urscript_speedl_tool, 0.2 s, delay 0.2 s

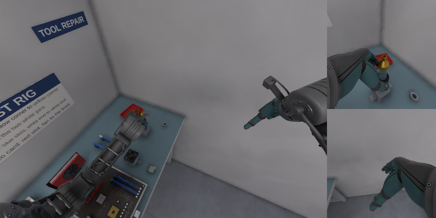R 315 365 283, -24 96 16, 78 9 61, 96, tips 15 -12 123, 21 106 124, 4 106 125, -13 107 122. L -118 589 449, 37 82 43, 75 0 -66, 31, tips 15 -15 124, 15 -79 125, 6 -43 74, -10 -40 66. Base. Camera 1527, 0 75 67, 100 0 0

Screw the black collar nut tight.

speedl(in_tool([0.000, 0.000, 0.000, 0.00, 0.00, 0.00]), a=5) # right
rq_move(0) # right
set_thumb([0.000, 0.000, 0.000]) # right
set_index([0.000, 0.000, 0.000]) # right
set_middle([0.000, 0.000, 0.000]) # right
set_ring([0.000, 0.000, 0.000]) # right
speedl(in_tool([-0.010, 0.003, 0.019, 0.32, -0.10, -0.47]), a=5) # left
rq_move(173) # left
set_thumb([0.000, 0.000, 0.000]) # left
set_index([0.000, 0.000, 0.000]) # left
set_middle([0.000, 0.000, 0.000]) # left
set_ring([0.000, 0.000, 0.000]) # left
set_base([0.000, 0.000, 0.00])
